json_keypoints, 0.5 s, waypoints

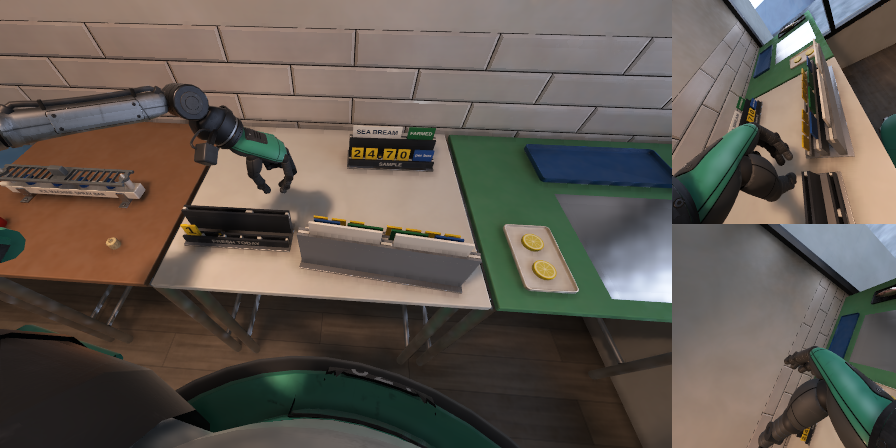R 336 -362 605, 66 75 6, 74 -63 -21, 96, tips 15 -12 123, 21 106 124, 4 106 125, -13 107 122, -28 104 102. L 436 252 193, -1 3 -100, -54 84 3, 17, tips 15 -31 125, 24 -63 125, 6 -63 126, -10 -40 66, -22 -39 60. Base. Head 15 53. Camera 72 19 611, 58 16 -80, 26 -97 0
{"right": {"points": [256.9, -452.5, 597.7, 292.5, -325.5, 616.7, 378.9, -399.1, 592.9], "thumb": [14.9, -12.0, 123.1], "index": [21.1, 105.6, 124.2], "middle": [3.9, 106.3, 125.3], "ring": [-12.5, 106.7, 121.6], "little": [-28.1, 104.4, 102.2]}, "left": {"points": [437.8, 249.1, 312.5, 426.2, 267.8, 193.1, 446.4, 236.8, 192.0], "thumb": [15.2, -30.9, 124.5], "index": [23.6, -62.7, 125.3], "middle": [6.3, -63.0, 125.6], "ring": [-9.6, -39.8, 65.8], "little": [-21.7, -38.8, 59.6]}, "base": [0.0, 0.0, 0.000], "head": [0.263, 0.927]}

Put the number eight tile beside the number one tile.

{"right": {"points": [257.0, -452.6, 597.7, 292.7, -325.6, 616.6, 379.1, -399.3, 592.6]}, "left": {"points": [465.0, 172.5, 278.1, 443.9, 181.4, 158.9, 478.5, 168.9, 157.5], "thumb": [14.7, -30.4, 124.0], "middle": [6.3, -63.2, 125.7], "ring": [-9.7, -40.8, 64.9], "little": [-21.5, -38.8, 59.6]}, "base": [0.1, 0.0, 0.000], "head": [0.253, 0.912]}
